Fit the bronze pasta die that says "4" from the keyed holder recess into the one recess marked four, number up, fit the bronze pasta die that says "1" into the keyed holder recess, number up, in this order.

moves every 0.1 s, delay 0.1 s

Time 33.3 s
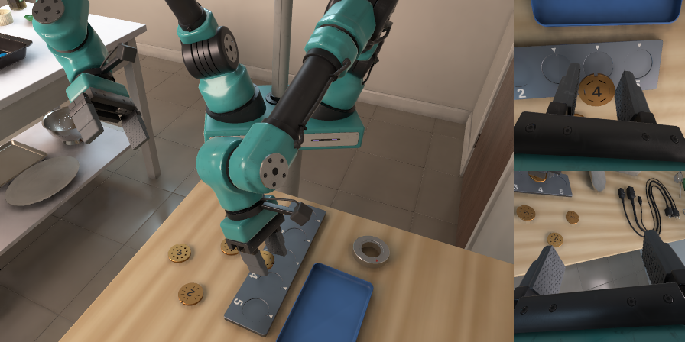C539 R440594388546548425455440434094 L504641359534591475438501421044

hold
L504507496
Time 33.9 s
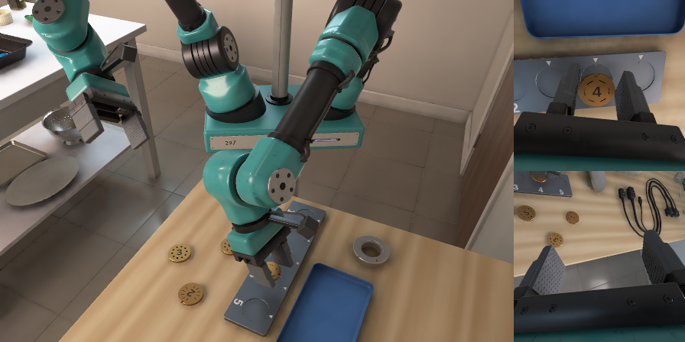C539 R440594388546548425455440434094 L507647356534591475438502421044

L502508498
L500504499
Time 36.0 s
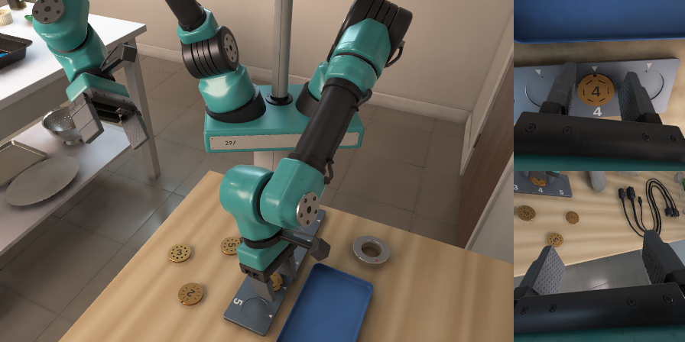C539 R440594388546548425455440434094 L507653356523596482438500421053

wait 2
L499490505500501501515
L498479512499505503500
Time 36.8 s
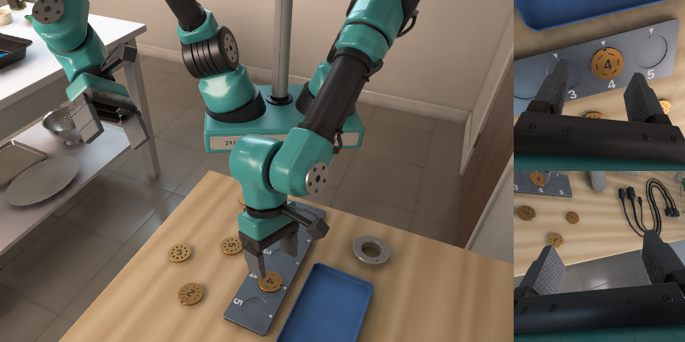C539 R440594388546548425455440434094 L505644364508596474421491440068

L491491532493546499500
L492492533493548494500
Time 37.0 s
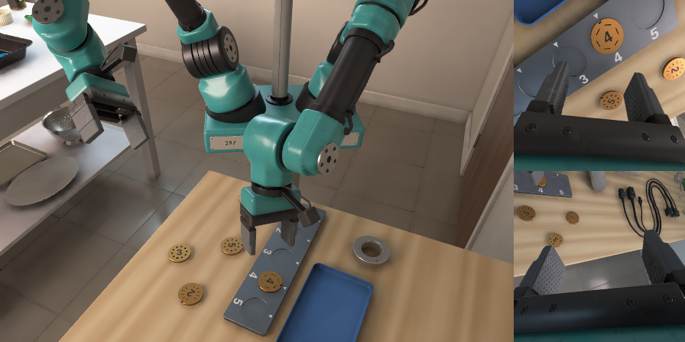C539 R440594388546548425455440434094 L503641371495595469406485469068

L492493533493548490500
L494494533494547487500
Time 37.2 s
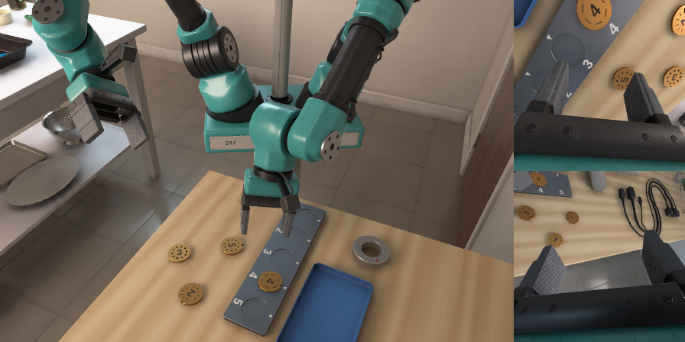C539 R440594388546548425455440434094 L501640378487594467401488505068

L494496532494546485500
L494497532494546485500
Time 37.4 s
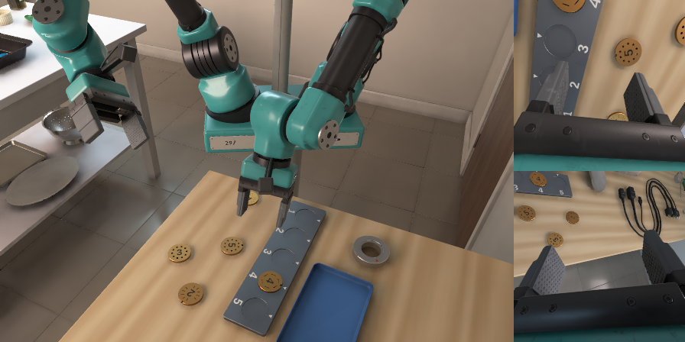C539 R440594388546548425455440434094 L500638385485593468408499540068

L493498532494547485500
L494499531494547485500
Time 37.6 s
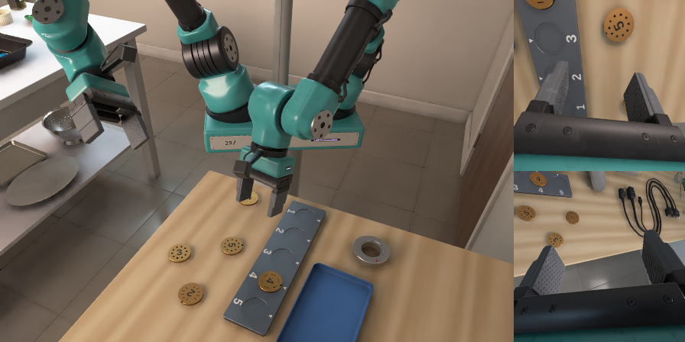C539 R440594388546548425455440434094 L498637392484594469428511569068

L494499532494547485500
L494499531494546485500
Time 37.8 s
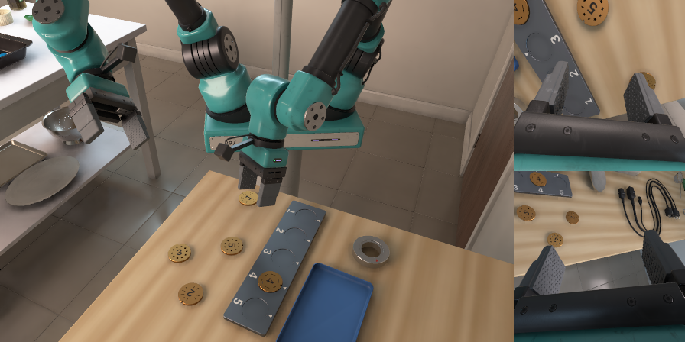C539 R440594388546548425455440434094 L497637401484594470467523591068

L494501532494547486500
L494502531494546486500
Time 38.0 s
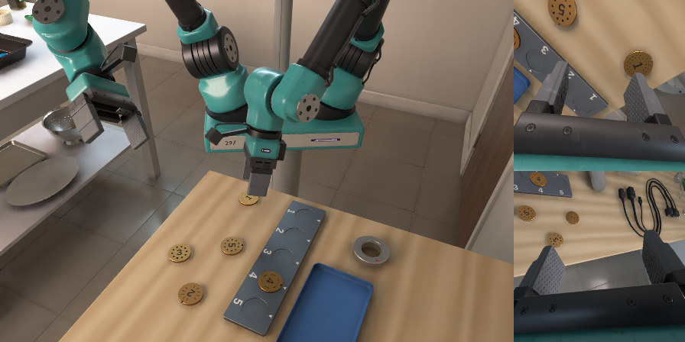C539 R440594388546548425455440434094 L495637408484594471503530595068

L495502528494541488500
L495503525495535491500
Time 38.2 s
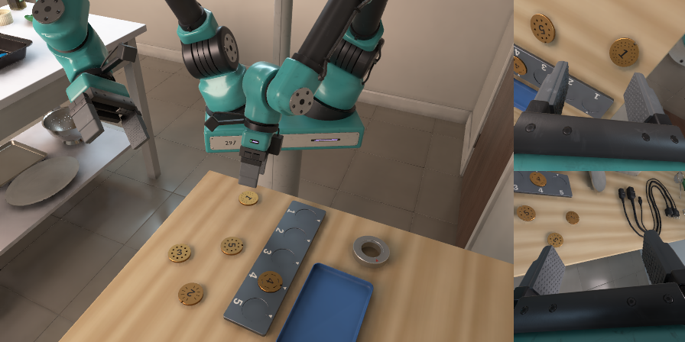C539 R440594388546548425455440434094 L494637415484595472538532587068

L496505519496524495500
L497506514497515497500
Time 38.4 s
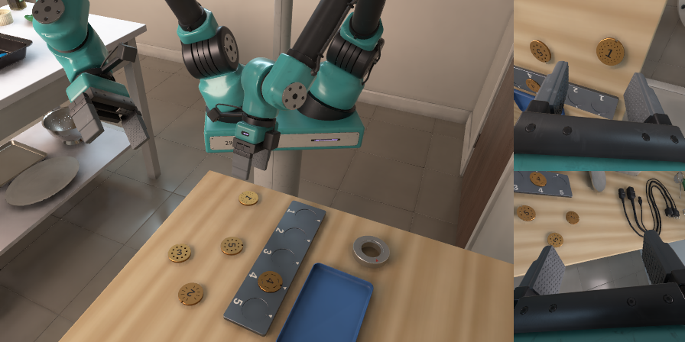C539 R440594388546548425455440434094 L493638420483595473559532574068

L499504507
L499501502500502500500
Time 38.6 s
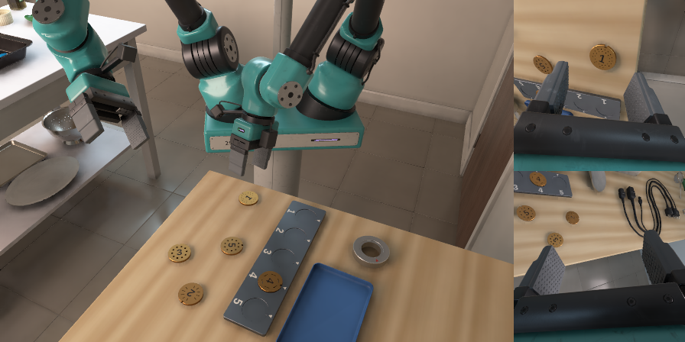C539 R440594388546548425455440434094 L493639422482594472565532568068

hold
hold
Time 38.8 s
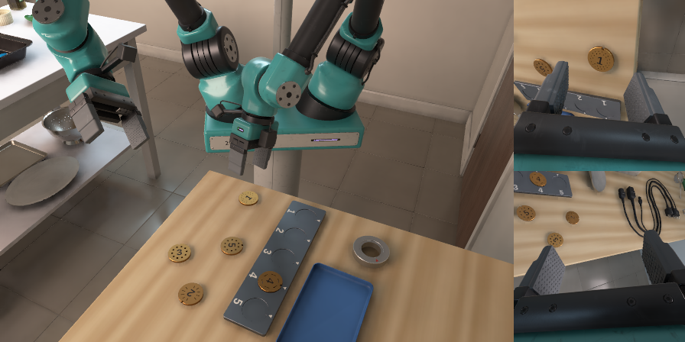C539 R440594388546548425455440434094 L493640422482594472566532568068

L501506496505500497488
L501512492510500493500
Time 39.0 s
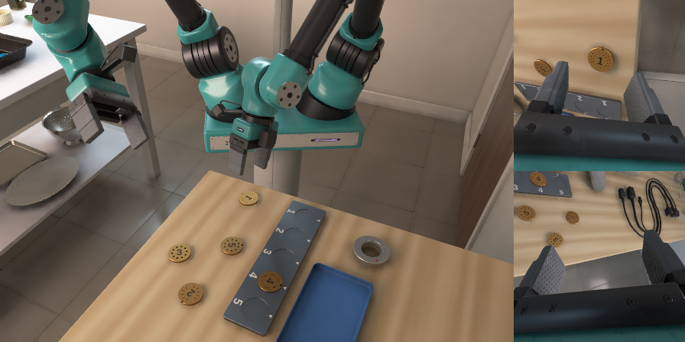C539 R440594388546548425455440434094 L493639422482594473566532568068

L501519489514500491500
L501522488515500490500
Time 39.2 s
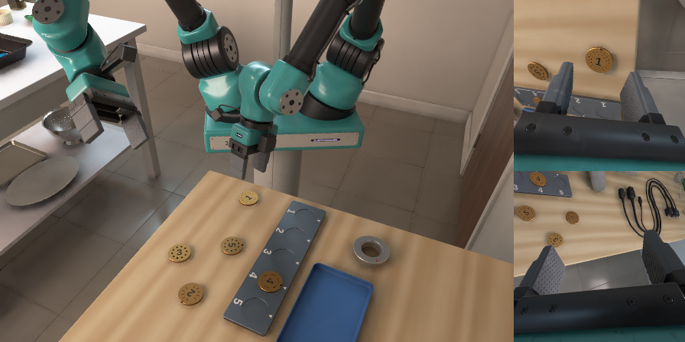C539 R440594388546548425455440434094 L493643420488598482568521570056

L501524489513500492500
L501521492509500494500
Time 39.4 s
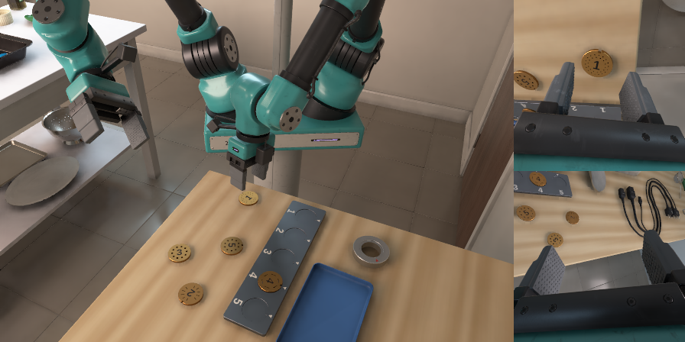C539 R440594388545548425455440434094 L493648417496600493569508572056

L501517495505499496500
L499511498
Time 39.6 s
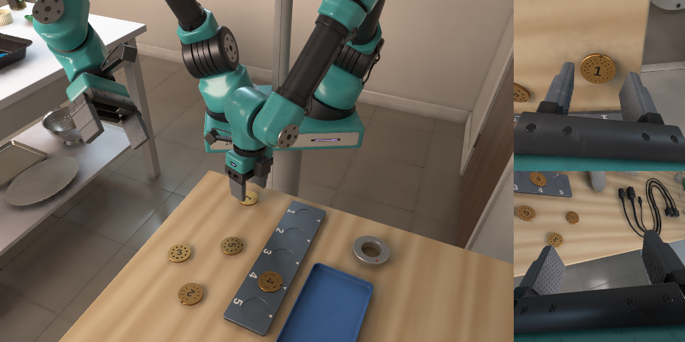C539 R440594388545548425455440434094 L494652416499600499569501573056

L500506500500500500500
hold
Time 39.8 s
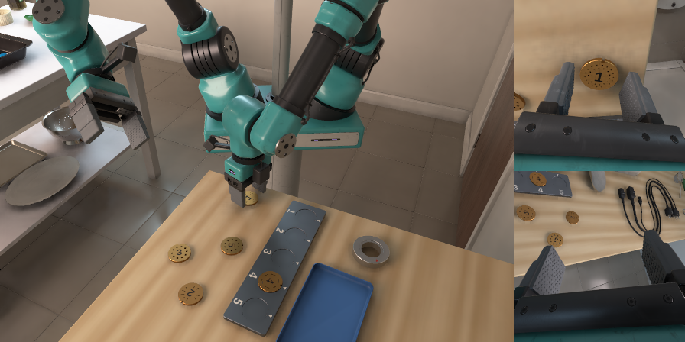C539 R440594388546548425455440434094 L493654416500600500568500573056

hold
hold
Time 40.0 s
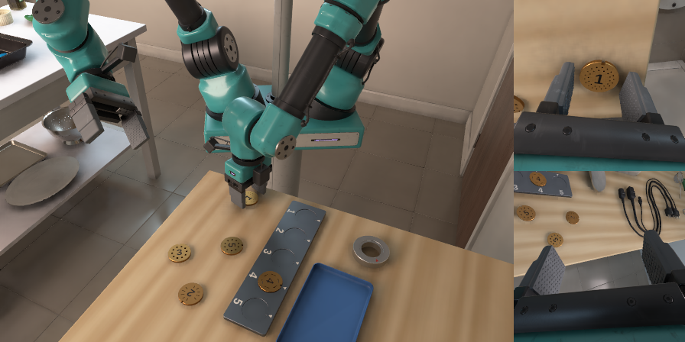C539 R440594388546548425455440434094 L494655416500600500569500573056

L500502500
L500504500
hold
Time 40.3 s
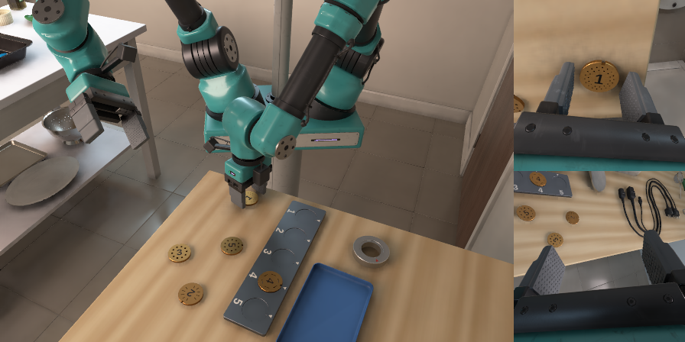C539 R440594388546548425455440434094 L494655416500600500569500573056

L500501500
hold
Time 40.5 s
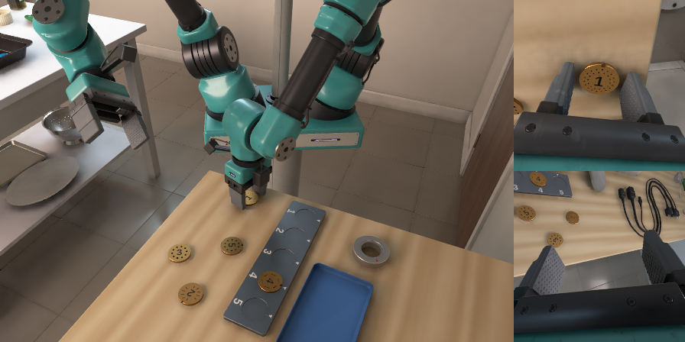C539 R440594388546548425455440434094 L494656416500600500569500573056

hold
L500500500500500500478
hold
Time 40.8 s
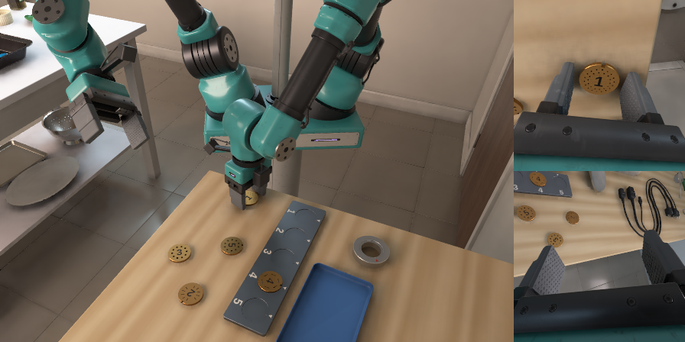C539 R440594388546548425455440434094 L494656416500600500569500573055

hold
hold
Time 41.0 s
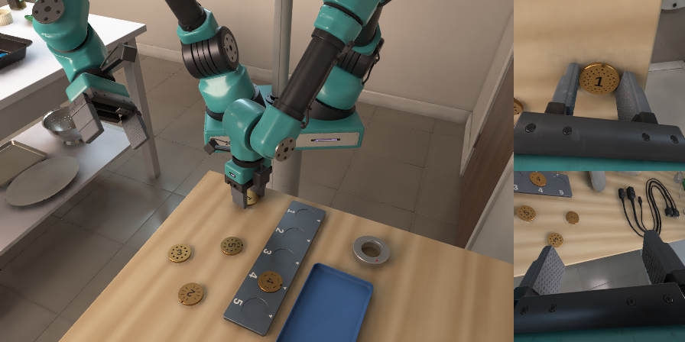C539 R440594388546548425455440434094 L494656416500600500569500573045

hold
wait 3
L500498500
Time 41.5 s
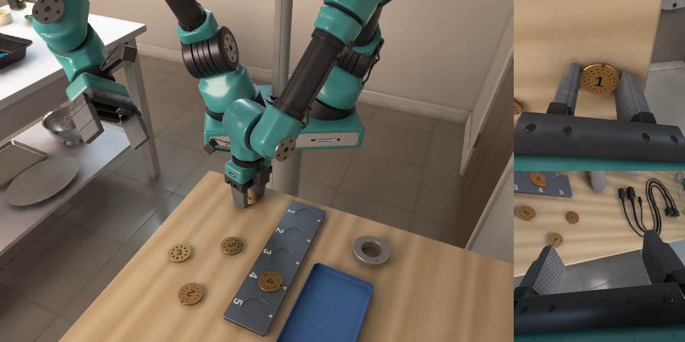C539 R440594388546548425455440434094 L494656416500600500569500573044

L500494500
L502485498500499500500
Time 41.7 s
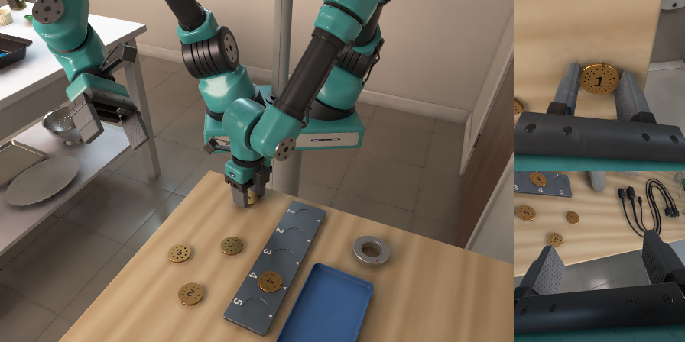C539 R440594388546548425455440434094 L494655416500600500569500573044

L506477495498496502500
L515471488491486506500
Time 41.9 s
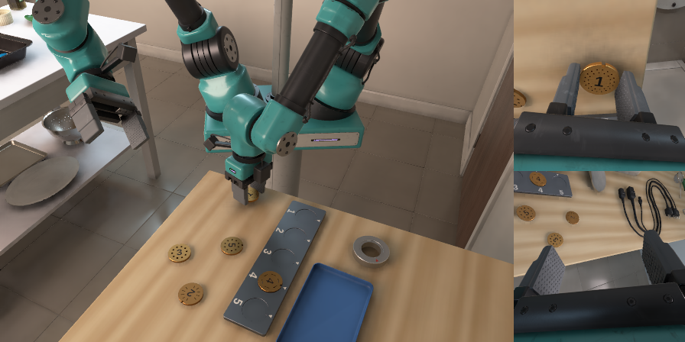C539 R440594388546548425455440434094 L495650415499600498567502575044

L523471482486475510500
L528476480486467513500
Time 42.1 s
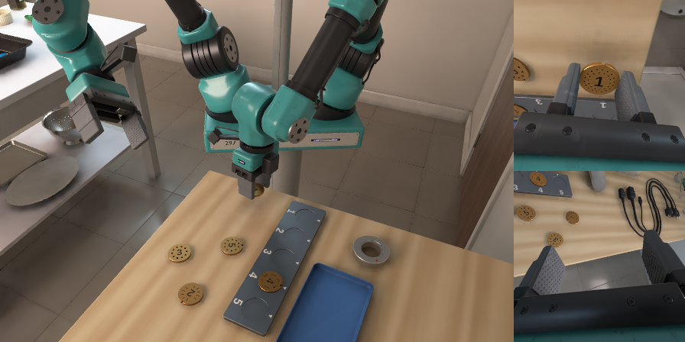C539 R440594388546548425455440434094 L499643411493599487551515584044

L531482479489463514500
L533486478494460513500
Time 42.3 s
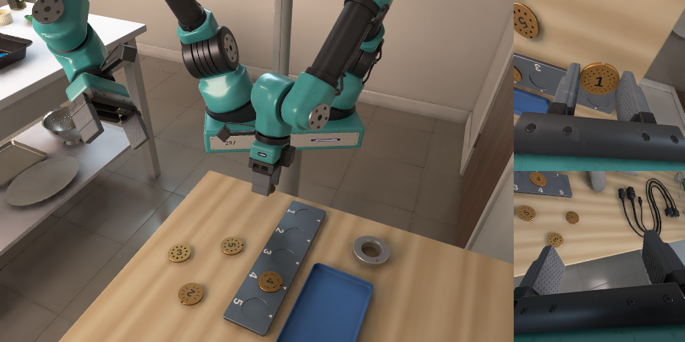C539 R440594388546548425455440434094 L506640406487596476524527593044

L534489478499459512500
L535493479502458511500
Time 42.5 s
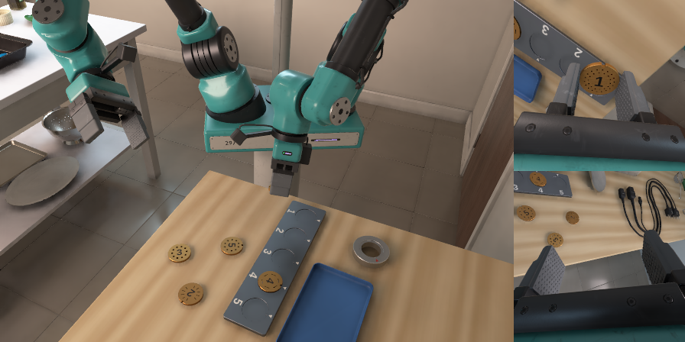C539 R440594388546548425455440434094 L513637401487595471493529596044

L536495478503457511500
L536496478503457511500
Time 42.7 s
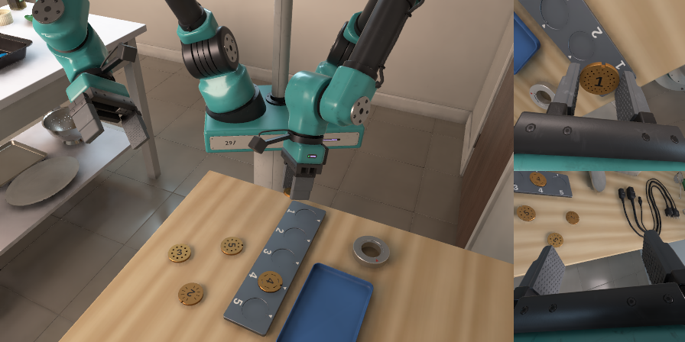C539 R440594388546548425455440434094 L521636397489594469460524588044

L536498479504457512500
L536500479504457512500
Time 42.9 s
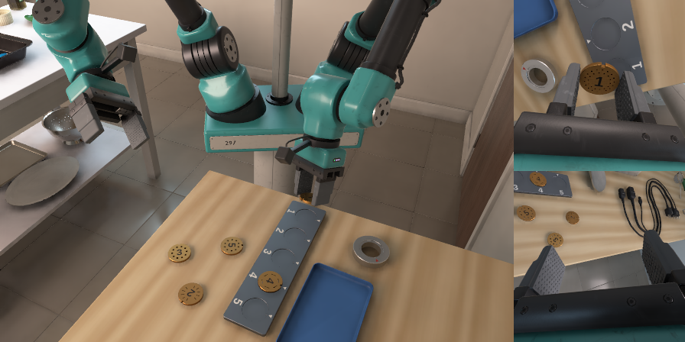C539 R440594388546548425455440434094 L527636393490594468439519576044

L535501479505457510500
L535503480507457508500
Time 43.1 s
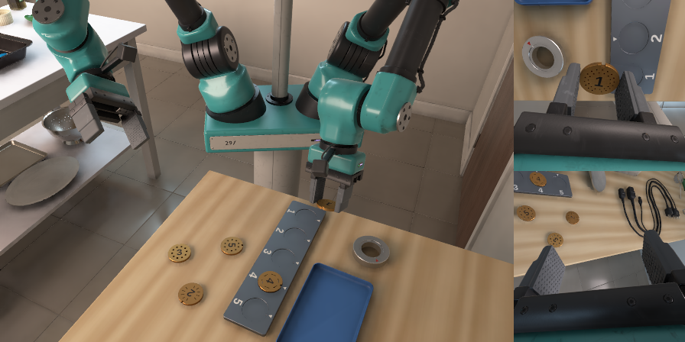C539 R440594388546548425455440434094 L537636387493595469412509546044

L535505481509459507500
L531507484510465504500
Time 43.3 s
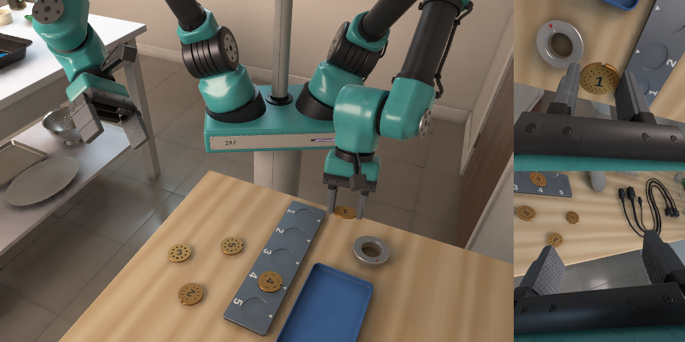C539 R440594388546548425455440434094 L544637383497596474402501517044

L526508487510471502500
L518510491508481501500
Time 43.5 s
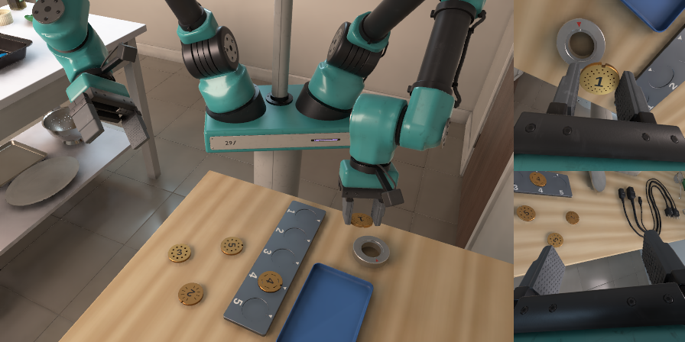C539 R440594388546548425455440434094 L549638381500598479400499499044

L512510494505490500500
L506506497503496499500
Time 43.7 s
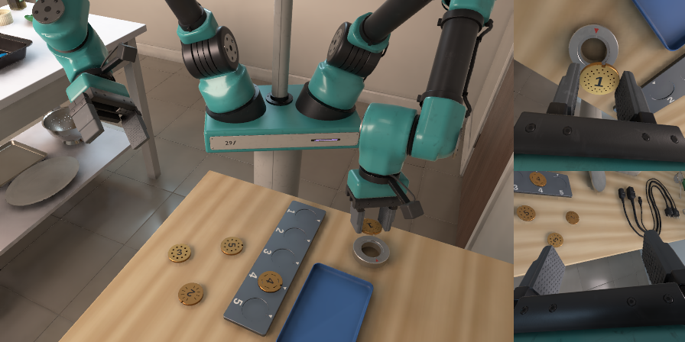C539 R440594388546548425455440434094 L553641379502599485401499486044

hold
L499500500500500500500
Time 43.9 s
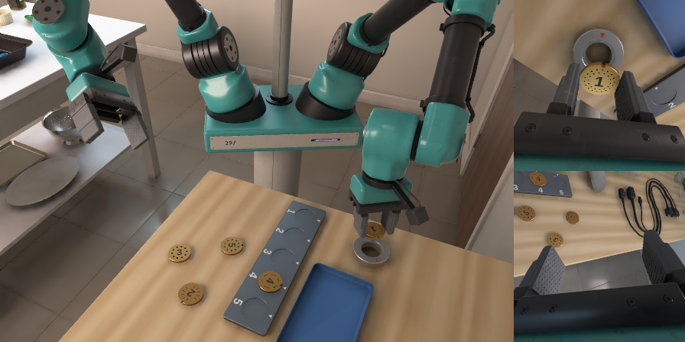C539 R440594388546548425455440434094 L553641379502599487401500485044

hold
L500501500
L501507498
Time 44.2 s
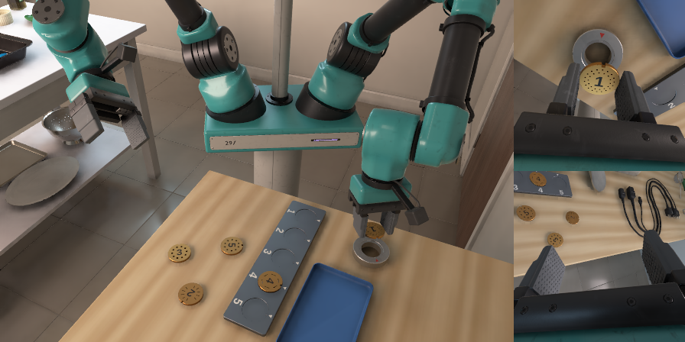C539 R440594388546548425455440434094 L553641379502599486401500485044

L502513495500499500500
L503515494
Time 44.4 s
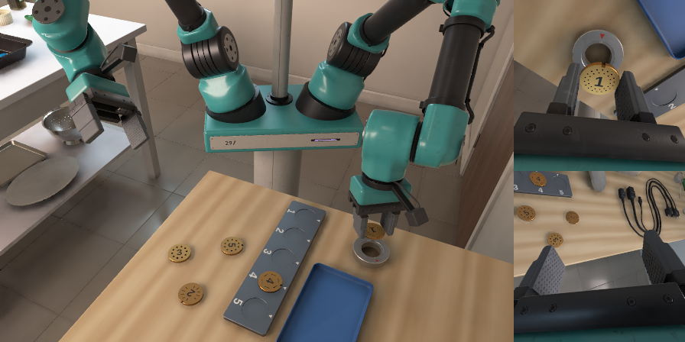C539 R440594388546548425455440434094 L553644378502599487401500485044

L502514495
L501512497
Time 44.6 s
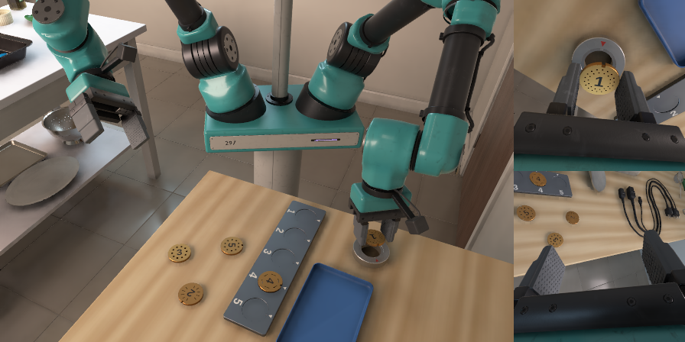C539 R440594388546548425455440434094 L554646377502599487401500484044

L501508499
hold
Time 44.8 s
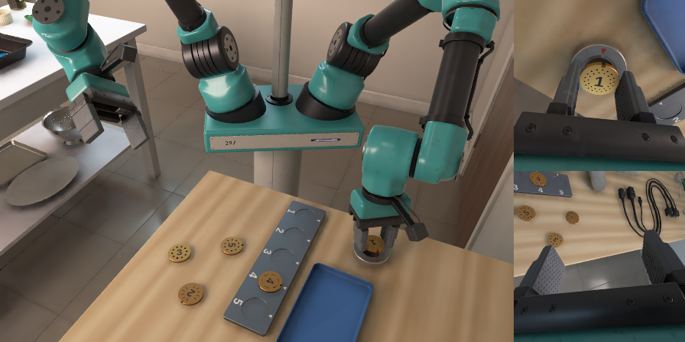C539 R440594388546548425455440434094 L554649376502599486401500484044

hold
hold
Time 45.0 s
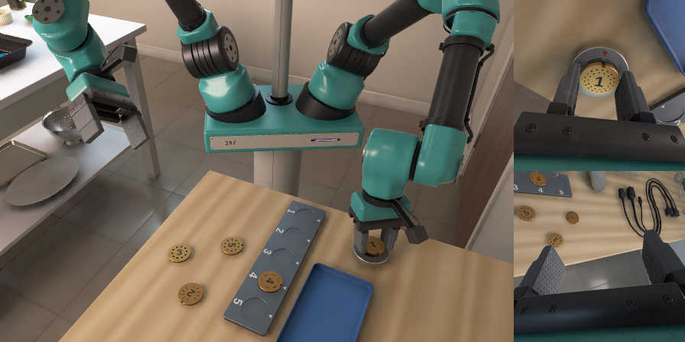C539 R440594388546548425455440434094 L554650376502599486401500484044

L499502499
L499504499
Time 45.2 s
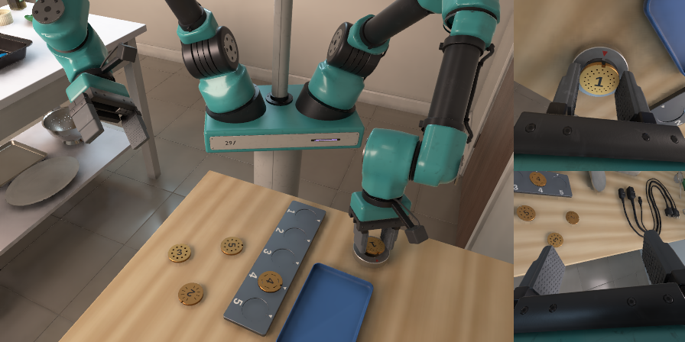C539 R440594388546548425455440434094 L554650376502599486401500484044

L500504500
L500502501
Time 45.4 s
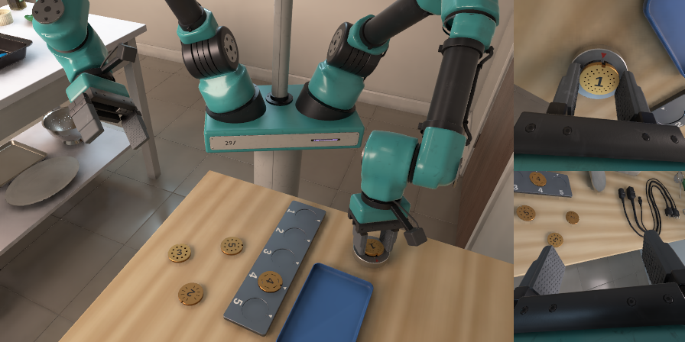C539 R440594388546548425455440434094 L554651376502599487401500484044

L500501501
L500501502
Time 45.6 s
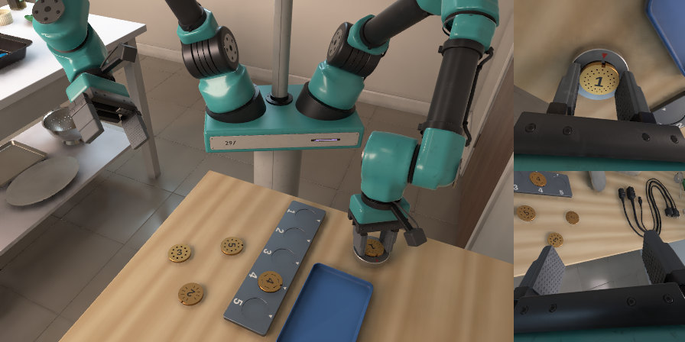C539 R440594388546548425455440434094 L554651376502599486401500484044

L500501501504500501500
L500502500507500501500
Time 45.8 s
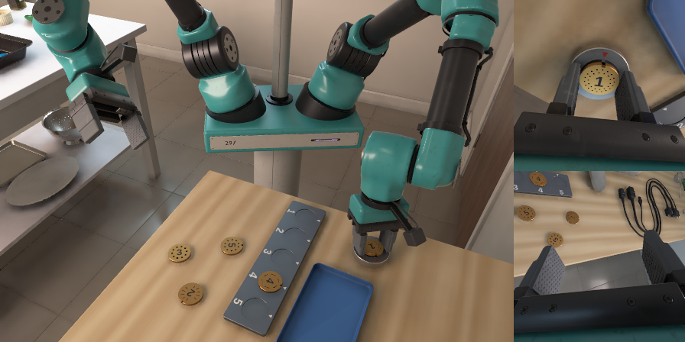C539 R440594388546548425455440434094 L554651377502599489401500484044

L500503500509500501500
L500503500509500501500
